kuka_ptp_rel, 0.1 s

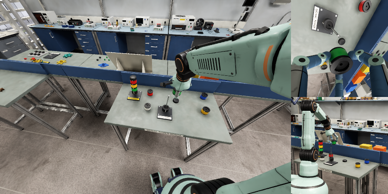R joints 2 -8 118 -18 41 41, 422 -65 1108, 35 -22 -91, 77 -48 41, 44, tips 0 -30 145, 27 14 145, -27 14 145. Torso joints 254. Base. Camera 51 195 1501, 66 -13 -74, -19 -98 0

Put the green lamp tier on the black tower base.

PTP_REL {A1 -1.03, A2 0.03, A3 -0.81, A4 1.33, A5 0.63, A6 -2.86}
GRIP(29.4)
